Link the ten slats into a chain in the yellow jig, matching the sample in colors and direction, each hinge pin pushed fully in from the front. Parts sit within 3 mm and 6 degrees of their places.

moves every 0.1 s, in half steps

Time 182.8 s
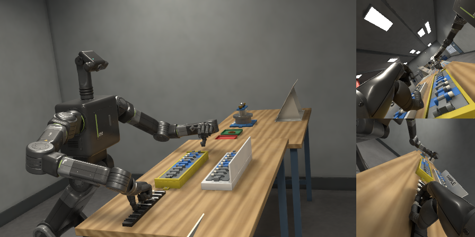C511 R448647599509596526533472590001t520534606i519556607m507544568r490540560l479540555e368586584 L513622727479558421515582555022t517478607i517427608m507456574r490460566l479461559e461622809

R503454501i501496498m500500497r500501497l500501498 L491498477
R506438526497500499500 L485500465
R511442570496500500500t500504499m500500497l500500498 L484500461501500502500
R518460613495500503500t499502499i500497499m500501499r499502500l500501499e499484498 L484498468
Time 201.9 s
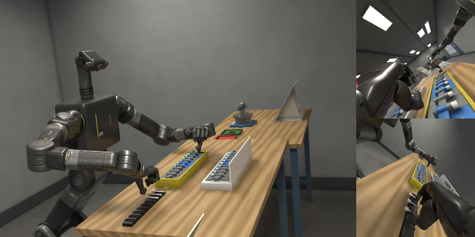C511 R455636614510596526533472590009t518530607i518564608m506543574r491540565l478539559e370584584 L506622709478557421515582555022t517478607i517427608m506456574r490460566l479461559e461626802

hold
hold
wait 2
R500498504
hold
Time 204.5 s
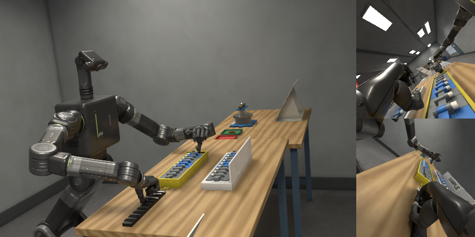C511 R453646614509596526534472590001t520534606i519556607m506543571r491540563l479539557e371588584 L506622709478557421515582555022t517478607i517427608m507456574r490460566l479461559e461626802

R501482502t498504499m500500497l500500498 L497498493
R501458502m500500497r500500497l500500498 L491498477
R505440524497500499500m500500497r500501497l501501498e494476496 L485498465
R504442564494500501500t500503499i501496498m500500497l500501498e498476496 L485498459
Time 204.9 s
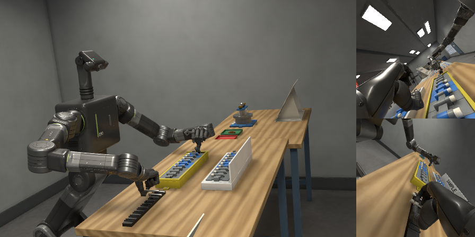C511 R454639617509596525534473590001t518534606i519556608m507543566r490541559l479540554e370586584 L504622704478557421515582555022t517478607i517427608m507456574r490460566l479461559e462627800

R508458605493498503500t500501499i500497498m500501498e513484498 L487498468500498500500
R509478631493498503500m500501500r500501500e527496500 L491498482
R514492640492500502500m500500501r500501501l500500501e544502503 L496500495
R513498642492500502500m500500502e559506507
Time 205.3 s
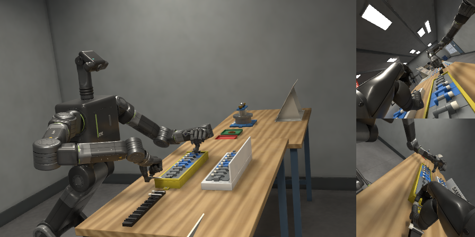C511 R457635643507598519534480592001t518534606i519556608m507544566r490542559l478541553e375584584 L503622700478557421515582555022t517478607i517427608m507456574r490460566l479461559e462628798

R512498641492500502500t500502499e574500511
R512498641492500502500i501496498e588496518
R512498641492500502500t501503499m500500499r500500499l501500499e601494527
R512496641495500503500i501495498m500500498e608492537
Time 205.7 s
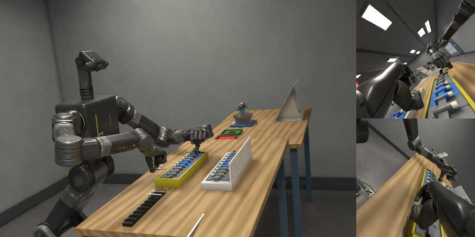C511 R460635671505599513534486593001t519534606i519556608m507544566r490542559l479541553e393583587 L503623700478557421515582555022t517478607i517427608m506456574r490460566l479461559e462628798

R513508616495500503500t501504498m500500497r500501498l500501498
R517524567t500505498i501495498m500501498
R518530524m500501498r499501498
R512518503
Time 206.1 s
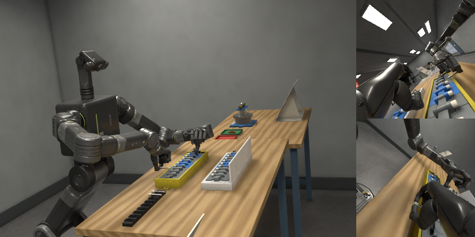C511 R463640684504599511534488593001t518534606i519556608m507545563r490543557l478542552e408585594 L503623700478557421515582555022t517478607i517427608m507456574r490460566l479461559e462628798

R507502497t500503499i500496498
Rt500502499i500497498m500499502r500499501l501499501
Rm500499503r500499502l501499502
Rm500499504r500499503
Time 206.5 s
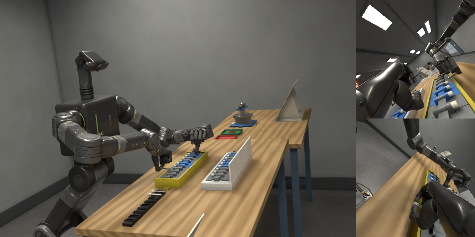C511 R464640683504599511534488593001t518534607i519556608m507544565r490542558l479541553e408585595 L503623700478557421515582555022t517478607i517427608m507456574r490460566l479461559e462628799

Rl500500502
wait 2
R497498499
R496498497 L498498501
hold
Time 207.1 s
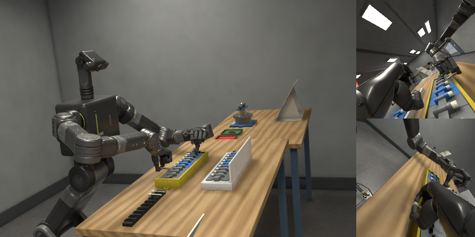C511 R464640683504599511534488593001t518534606i519556608m507544567r490542560l478541554e408585594 L503623700478557421515582555022t517478607i517427608m507456574r490460566l479461559e462628799

hold
hold
hold
L498496501
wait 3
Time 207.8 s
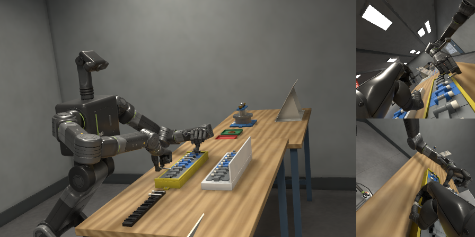C511 R464640683504599511534488593001t518534606i519556608m507544567r490542560l478541554e408585594 L503622700478557421515582555022t517478607i517427608m507456574r490460566l479461559e462628799

R502498499500508500500
R506498499500514500500
R510498497
R513498496500504500500
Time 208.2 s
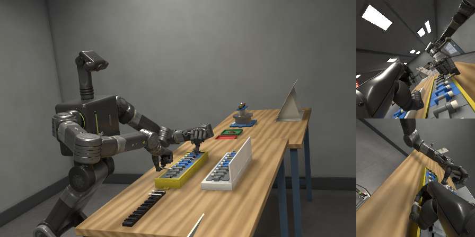C511 R465640683505599511540488591001t518534606i519556608m507544567r490542560l478541554e408585594 L503622700478557421515582555022t517478607i517427608m507456574r490460566l479461559e462628799

R518498491
R523498491
R528498489
R530498488
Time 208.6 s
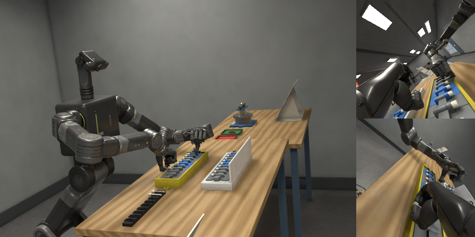C511 R470640681504599511540488591001t518534606i519556608m507544567r490542560l478541554e409585595 L503622700478557421515582555022t517478607i517427608m507456574r490460566l479461559e462628799

R526498490
R521498492500500500500i500498499r500500501
R514498493t500501500i500499500r500500501
Rt500499500i500501500r500500499
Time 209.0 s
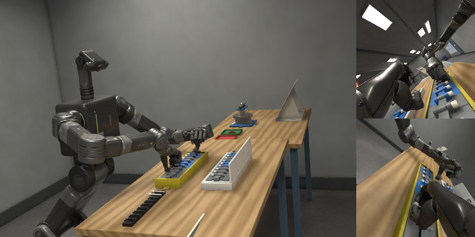C511 R475640679504599511540488591001t518534606i518556608m507544567r490542560l478541554e411586596 L503622700478557421515582555022t517478607i517427608m506456574r490460566l479461559e462628799

Rt500498500i500501500r500500499
R494498501t500498500i500502500
R484498503496494500500t500497500i500502499e502488499
R477496502491488500500t500496500i499506499m500500501r500500501l500500501
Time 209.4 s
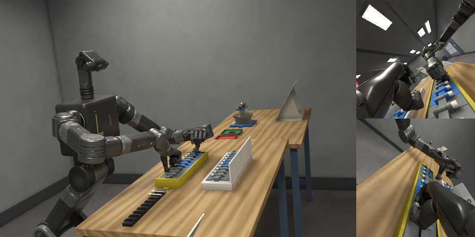C511 R474640679504599510539489591005t518531607i518559608m507544567r490542560l478541555e411586596 L503622700478557421515582555022t517478607i517427608m506456574r490460566l479461559e462628799

R474496492487490502500t499498500m500500504r500500502l500499502
R482500480487496504500t499500500m500500505r500500503l501498503
R500500476m500500505r500500503l501499503
R514500482
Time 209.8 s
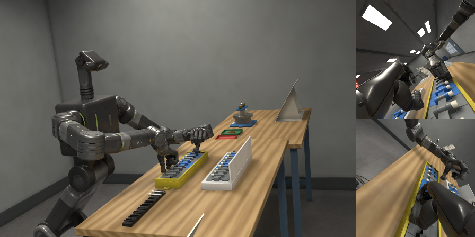C511 R471640676502600503535497594009t518529607i518564608m507544572r490541563l479539557e411583596 L503622700478557421515582555022t517478607i517427608m507456574r490460566l479461559e462628799

R515498490r500500502l500500502
hold
hold
R497498499r500499501
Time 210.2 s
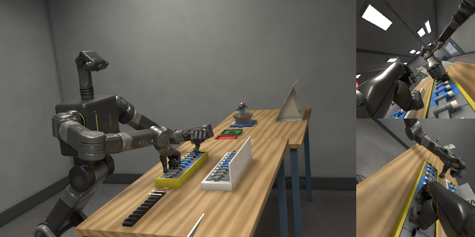C511 R473640675502600503535497594009t517530607i518564607m507544574r490541565l478539559e411583596 L503622700478557421515582555022t517478607i517427608m507456574r490460566l479461559e462628799

hold
R496484500r500499501
R494460501i500500501
R487440482502500499500
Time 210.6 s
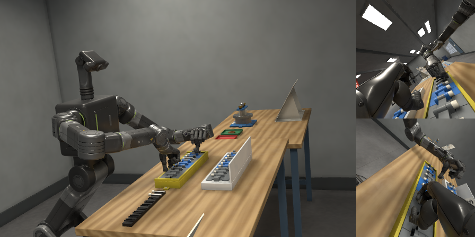C511 R473637675502600503535497594009t517530607i518564608m507544574r490540566l478539559e411582596 L503622700478557421515582555022t517478607i517427608m507456574r490460566l479461559e462628799

R478434444505500497500
R469448406512500497500e415490456
R465472379515500495500i500500499e394506455
R461492368518500496500e389514462
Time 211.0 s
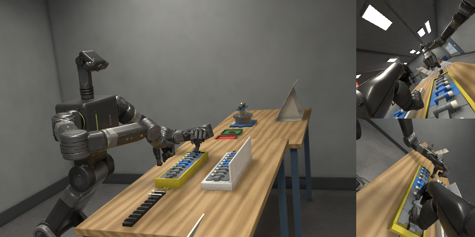C511 R469627662504600508535491593009t517530607i518564608m507544574r490540566l478539559e396580588 L503622701478557421515582555022t517478607i517427608m507456574r490460566l479461559e462628799

R461500362518500496500e393514471
R461502363517500494500e405510481
R462508370515498495500e424508490
R468522391513498496500e449510495
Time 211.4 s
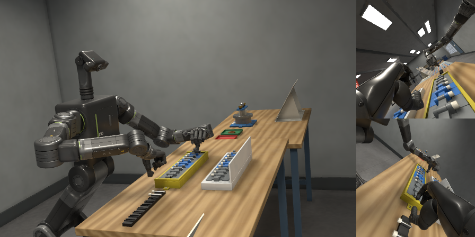C511 R460627631509597522534477591009t517530607i518564607m507544574r490540566l478539559e375582584 L503622700479557421515582555022t517478607i517427608m507456574r490460566l479461559e462628799

R480544430508500498500e475512499
R490548465
R497532488500500500500
R499514498
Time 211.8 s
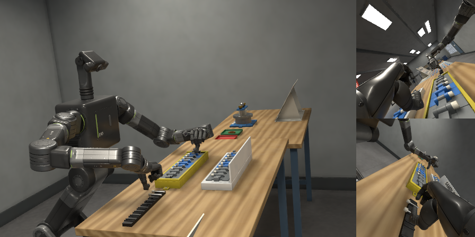C511 R457636621510596526534472590009t517530607i518564607m507544574r490540566l478539559e372584584 L503622700479557421515582555022t517478607i517427608m507456574r490460566l479461559e462628799

hold
hold
hold
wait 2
R500496504
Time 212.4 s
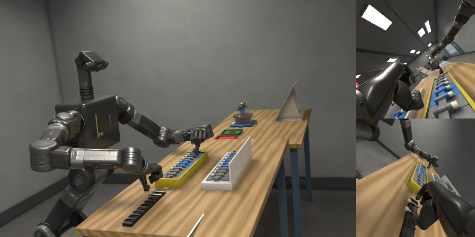C511 R457636621510596526534473590009t517530607i518564607m507544574r490540566l478539559e372585584 L503622700478557421515582555022t517478607i517427608m507456574r490460566l479461559e462628799

hold
R500498504
hold
hold
hold
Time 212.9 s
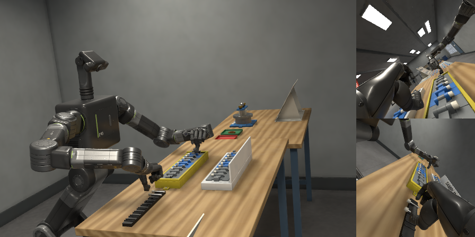C511 R457636622510596526534473590009t517530607i518564607m507544574r490540566l478539559e372585584 L503622700478557421515582555022t517478607i517427608m506456574r490460566l479461559e462628799

R494516501
R491536500501498502500
R492546502
R497540504
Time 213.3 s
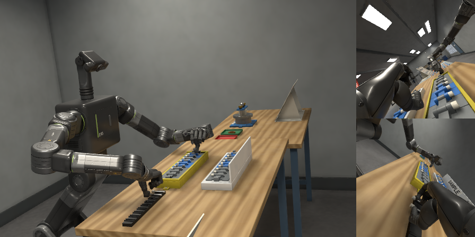C511 R456643622509596526533472590009t517530607i518564607m507544574r490540566l478539559e373587584 L503622700479557421515582555022t517478607i517427608m507456574r490460566l479461559e462628799

R500526504
R499516503
hold
Rt498502500i500498500
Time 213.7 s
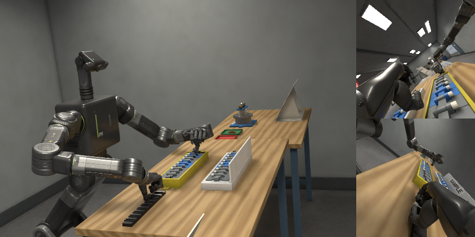C511 R456646622509596526533473590009t519530606i518564607m507544574r490540566l478539559e373588584 L503622700479557421515582555022t517478607i517427608m507456574r490460566l479461559e462628799

Rt498505500i500495500
R500500500502500499500
Ri500495500
R503498501499500498500t499497500i501495500
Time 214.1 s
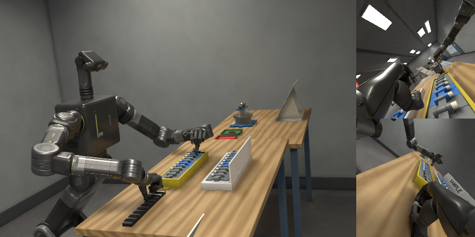C511 R456646622509596527534472590003t519534607i518559608m507544574r490540566l478539559e373588584 L503622700479557421515582555022t517478607i517427608m507456574r490460566l479461559e462628799

R504496503497500499500t499497500i501495500
Rt499499499i500500499
Rt499504498i500499499m500500499r500500499l501500499
Rt499506497i500499498m500500497r500500497l501500497
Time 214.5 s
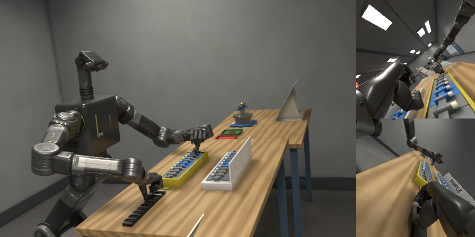C511 R456646622509596525534473590003t519532606i519557607m507544574r490540566l478539559e373588584 L503622700479557421515582555022t517478607i517427608m507456574r490460566l479461559e462628799

Rt499504498i501497498
Rt499504499i501496498m500500497r500500497l501500497
Rm500500497r500500497l501501498
R501490502m500500497l501501498 L497500499
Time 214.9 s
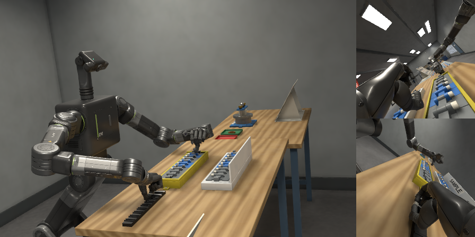C511 R456646622509596525534473590001t520534606i519556607m507544569r490540561l479540555e373588584 L503622700479557421515582555022t517478607i517427608m507456574r490460566l479461559e462628799

R501470502i500496499m500500497r500500497l500500498 L492500484e505496496
R501448511m500500497l500500498 L486498467
R501440544496498502500t499504498i501495498m500500497r500501497l500500498 L483496459
R500450584493498503500t500503499i501497498m500500497l500501498 L483498464
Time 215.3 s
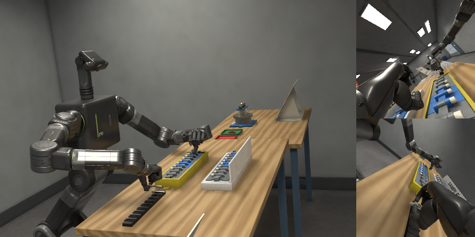C511 R457637627509597524533474591001t518534606i519556608m507544565r490540558l479540553e372586584 L500622693478557421515582555022t517478607i517427608m507456574r490460566l479461559e463628796

R501470617491500504500t499502499i500498499m500501500r500502499l500501500e527486500 L489498477
R500486635491500504500m500500502r500501501e541490503
R499496638490500503500t500502499i500497499r500500502l500500502e557498508 L499498498500500500500
R500496640490500503500e573500514
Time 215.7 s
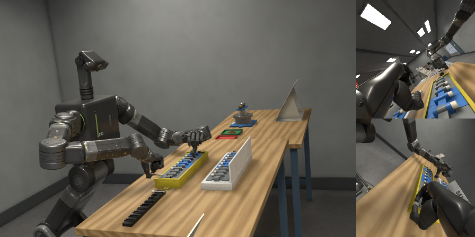C511 R457635653506598517534482592001t518534606i518557608m507544566r490541559l478541554e380584585 L499622691478557421515582555022t517478607i517427608m507456574r490460566l479461559e463629794

R500496640490500503500t501503499i501496498e590494521 L498498501
R503502627490500503500m500500499r500501499l500500499e594492526
R509518584t500504498i501495497e571502524
R514528538498500501500m500501498r500501498l500501498 L499498503
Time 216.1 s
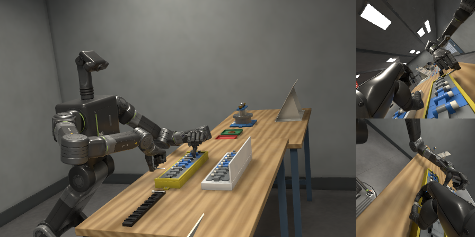C511 R458636674504599511534488593001t518534606i519556608m507544566r490542559l478541553e398583589 L499623691478557421515582555022t517478607i517427608m506456574r490460566l479461559e463629794

R513522505m500501498r499501498
R510508497t500503499i500497498
Rt500502500i500498499m500500501r500500501l501500501
Rm500499502r500499502l501499502
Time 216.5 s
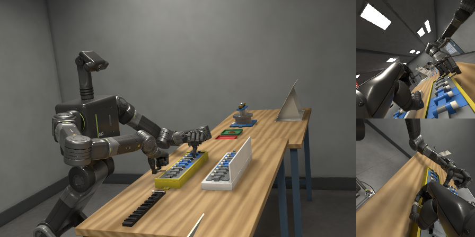C511 R461640674504599512534488593002t518534607i519556608m507545565r490542558l478541553e400585590 L499622691478557421515582555022t517478607i517427608m507456574r490460566l479461559e463629795

Rm500499503r500499502
Rr500499502
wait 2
R497498499
hold
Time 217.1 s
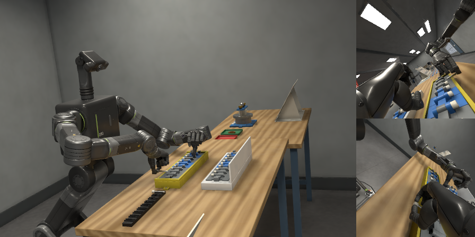C511 R461640674504599512534488593001t518534607i518556608m507544567r490541560l479540554e400585590 L499623691478557421515582555022t517478607i517427608m507456574r490460566l479461559e463629794

R497498499
R497498499
hold
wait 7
R503498501499504498500
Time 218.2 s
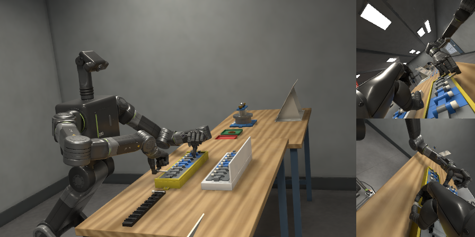C511 R461640674504599512534488593001t518534607i518556608m507544567r490541560l479540554e399585590 L499623691478557421515582555022t517478607i517427608m507456574r490460566l479461559e463629794

R507498501498508496500
R511498499
R513498496
R519498493
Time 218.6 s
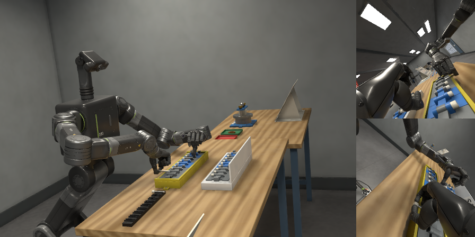C511 R463640673506599511537488592001t518534607i518556608m507544567r490541560l479540554e400585590 L499623691478557421515582555022t517478607i517427608m507456574r490460566l479461559e463629794

R523498491
R526498490
R528498489
R526498490
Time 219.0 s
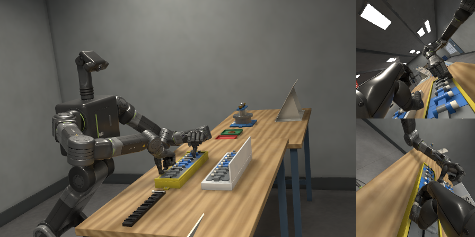C511 R468640671506599511537488592001t518534607i518556608m507544567r490541560l479540554e402586592 L499623691478557421515582555022t517478607i517427608m507456574r490460566l479461559e463629794

R523498491t500502499i500498499m500500501l500500501
R515496495t500501500i500499500l500500501
R508498498t500499500i500501500m500500499l500500499
R500498500t500498500m500500499l500500499
